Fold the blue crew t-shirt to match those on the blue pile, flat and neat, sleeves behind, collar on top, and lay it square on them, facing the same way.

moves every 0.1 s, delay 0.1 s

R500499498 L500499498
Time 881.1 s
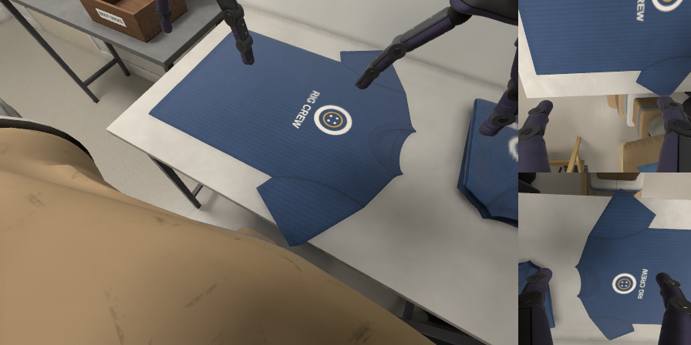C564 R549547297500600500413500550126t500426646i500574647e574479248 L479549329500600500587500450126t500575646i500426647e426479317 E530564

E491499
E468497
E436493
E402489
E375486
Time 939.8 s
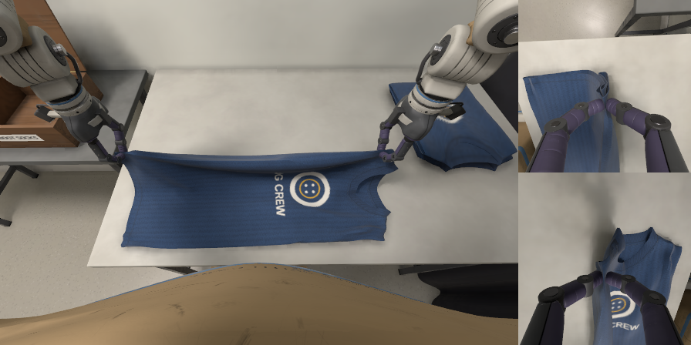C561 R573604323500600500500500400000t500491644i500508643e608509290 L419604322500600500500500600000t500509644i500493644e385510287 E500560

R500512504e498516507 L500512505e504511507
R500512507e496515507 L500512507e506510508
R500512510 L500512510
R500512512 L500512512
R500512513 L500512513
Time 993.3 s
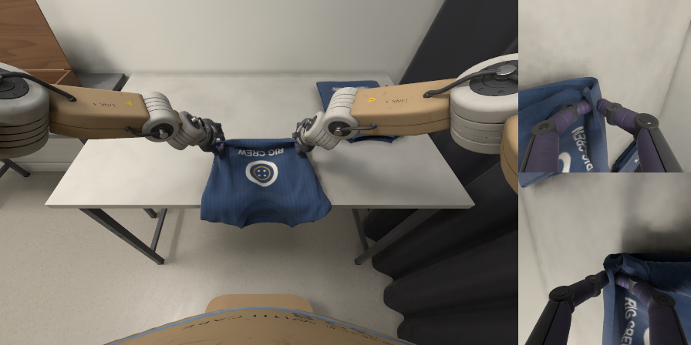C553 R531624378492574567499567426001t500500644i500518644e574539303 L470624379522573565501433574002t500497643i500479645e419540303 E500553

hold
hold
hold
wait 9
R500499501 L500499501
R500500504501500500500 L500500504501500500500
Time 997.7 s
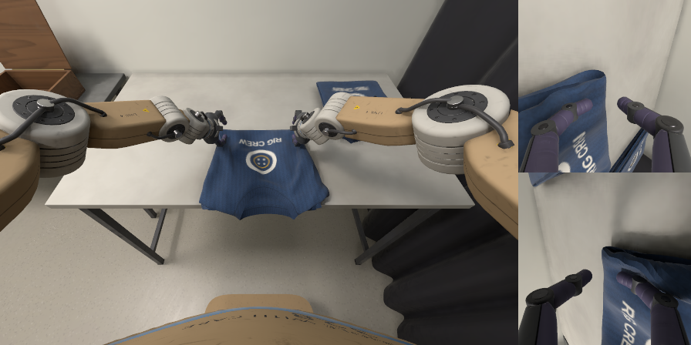C553 R531627391492569572500573431034t500474646i500525646e566548302 L470627392522568571501428569035t500527646i500476646e427549302 E500553

Rt500501500 L500497500t500498500
Ri500499500
Rt500501500
hold
R501497498 L500497499501500500500
R501494500501500500500 L500494500
R501492501502500500500 L499492501502500500500
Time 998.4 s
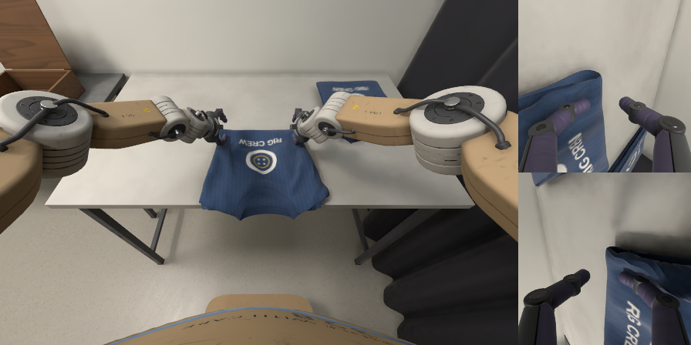C553 R531626392492568573500573432035t500474646i500526647e566549302 L470626393522567571501427568036t500526646i500474646e428550302 E500553

R500491501502500500500 L499491501502500500500
R500488498502500500500 L500489498502500500500
R501485493 L500485493
R502481486 L501480486500500500500
R502476478498500500500 L501475479498500500500
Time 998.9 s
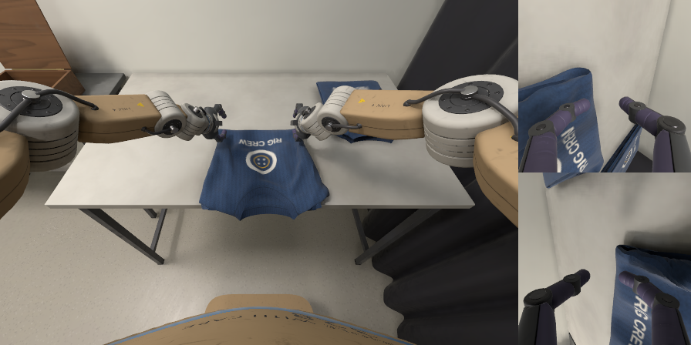C553 R531621392492566575500575434035t500474646i500526647e568545303 L470622393522565573501425566036t500526646i500474646e425547302 E500553

R501477472497499501500 L503477473
R499484468 L504484467498500500500
R497492464498498502500 L507492463498500500500e489486499
R495498461498498502500 L509498461498500500500
R494501460498497503500e514496498 L510501460498500500500
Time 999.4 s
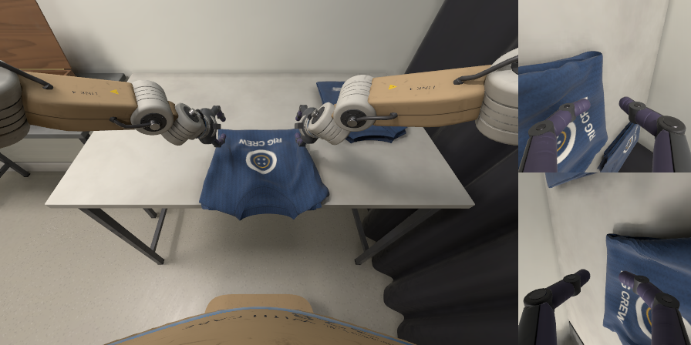C553 R530612376489568573499573432035t500474646i500526647e580535303 L472612377522566572501427568036t500526646i500474646e415536302 E500553

R493502460498497503500e510496498 L510502459498500500500
R494503459498497503500 L509501459498500500500
R494503459498497503500 L509502459
R495503463499498502500 L509504464
R495505468499498502500 L508506468499500500500
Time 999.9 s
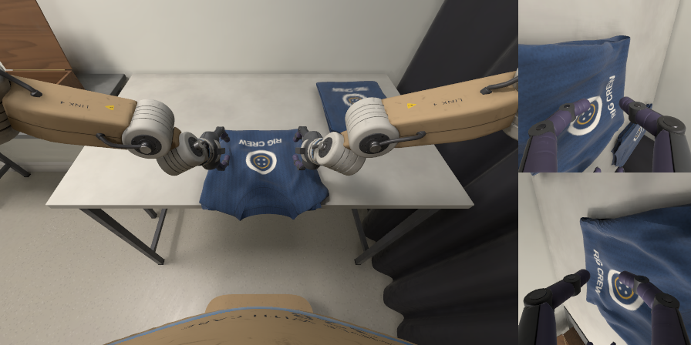C553 R527615355482569570499571430035t500474646i500526647e587534302 L476615356522568570501428570036t500526646i500474646e413535302 E500553

R497508475 L506508474
R498511481 L504510480
R498512485 L503512485
R498511486 L502512487
R499510487 L502510487
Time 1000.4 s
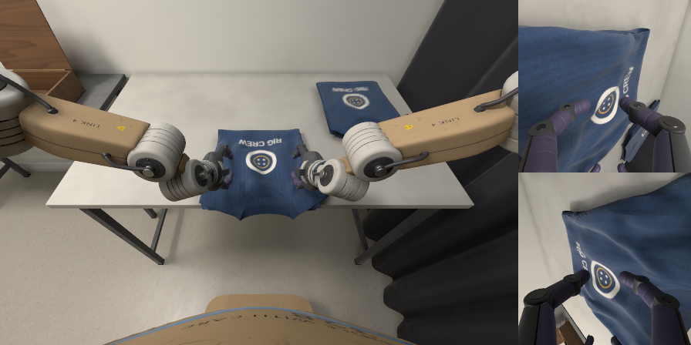C553 R525620344480569569499571429035t500474646i500526647e587538301 L479620345522569569501429570036t500526646i500474646e415540302 E500553

R499509489 L502508488
R499506491 L502506491
hold
hold
hold
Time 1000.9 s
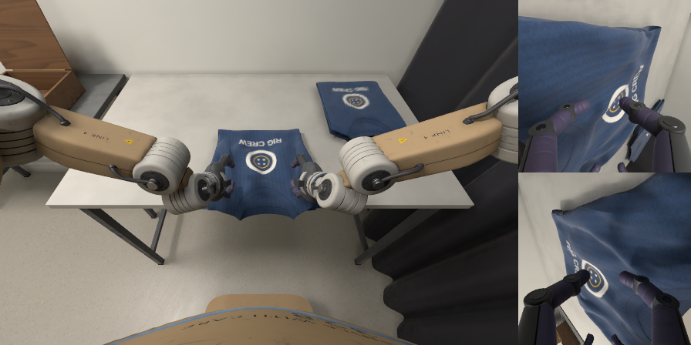C553 R525624341480569569499571429035t500474646i500526647e587542301 L480624341522569569501429570036t500526646i500474646e417543302 E500553

hold
hold
R499499500
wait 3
R500503500 L500503500
R500507502 L500508502
